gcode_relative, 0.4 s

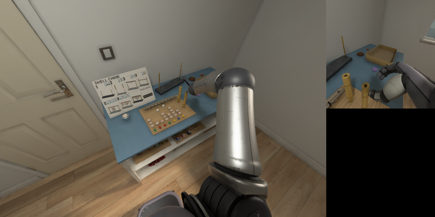R 622 -459 1013, 62 7 -78, 11 -99 0, 36, tips 13 15 104, 20 64 105, 5 64 105, -9 34 55. Base. Head -23 47. Camera 124 -34 1503, 62 -27 -74, -39 -92 0

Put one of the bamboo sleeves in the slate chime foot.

G91 G1 X20.3 Y3.7 Z-28.5 A0.0 B0.0 C0.0 S36.2
